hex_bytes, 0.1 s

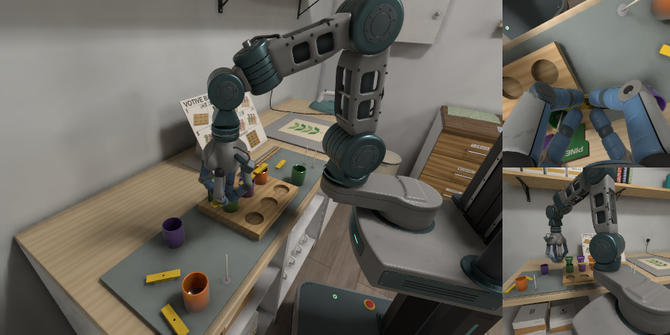R -46 377 483, 0 100 0, -98 0 20, 17, tips 0 -16 156, 17 0 155, 0 19 156, -20 0 156. Camera 520, 2 52 86, 100 -5 0

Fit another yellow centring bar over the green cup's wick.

7267F47C47F68036D4FD1800800800800800800800800800800800800
